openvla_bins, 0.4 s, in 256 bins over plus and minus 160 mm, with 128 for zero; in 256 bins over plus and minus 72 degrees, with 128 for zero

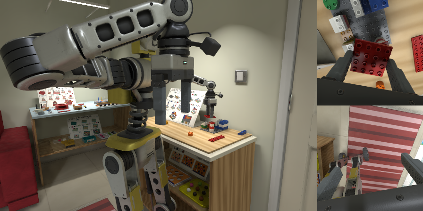R 35 15 415, 2 98 18, -52 17 -84, 110. L 358 67 1317, 1 98 18, 8 18 -98, 63. Base. Camera 442, -2 -98 -18

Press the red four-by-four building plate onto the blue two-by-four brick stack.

128 128 128 128 128 128 255 194 132 154 127 85 120 122 128 128 128
